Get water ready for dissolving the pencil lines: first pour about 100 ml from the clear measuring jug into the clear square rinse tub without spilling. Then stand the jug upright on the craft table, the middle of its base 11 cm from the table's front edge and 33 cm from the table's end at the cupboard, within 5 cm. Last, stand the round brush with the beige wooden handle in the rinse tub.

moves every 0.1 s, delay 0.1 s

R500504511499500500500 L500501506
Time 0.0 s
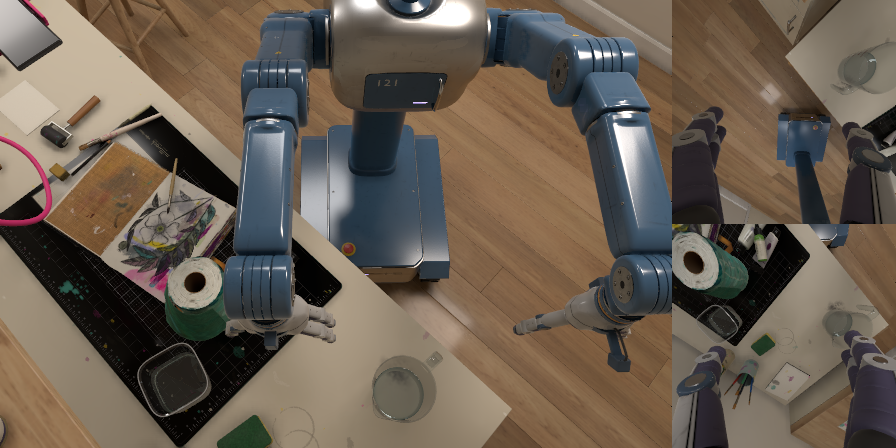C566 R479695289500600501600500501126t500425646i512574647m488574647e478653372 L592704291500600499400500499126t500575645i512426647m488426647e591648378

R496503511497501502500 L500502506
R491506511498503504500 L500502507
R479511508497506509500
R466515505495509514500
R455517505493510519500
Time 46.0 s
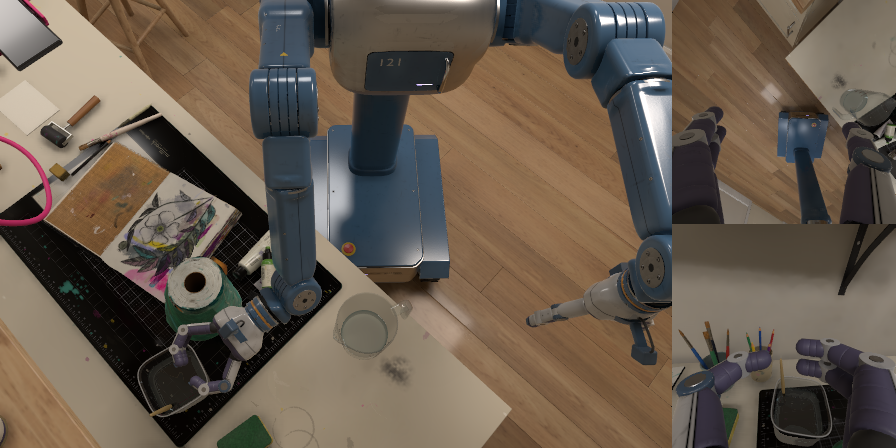C566 R436724276421516441439487578024t500479630i512520631m488520631e482650365 L592689291500600499400500499126t500575645i512426647m488426647e591632378

hold
hold
hold
hold
hold
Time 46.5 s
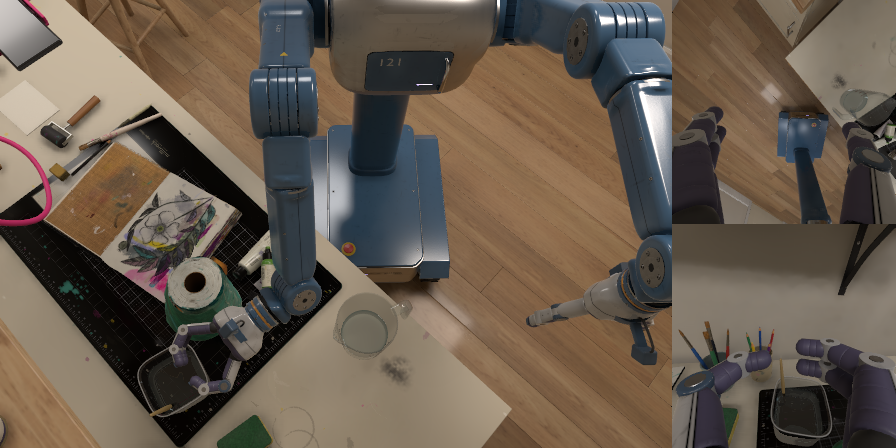C566 R436724276421516441439487578024t500479630i512520631m488520631e482650365 L592689291500600499400500499126t500575645i512426647m488426647e591632378

done
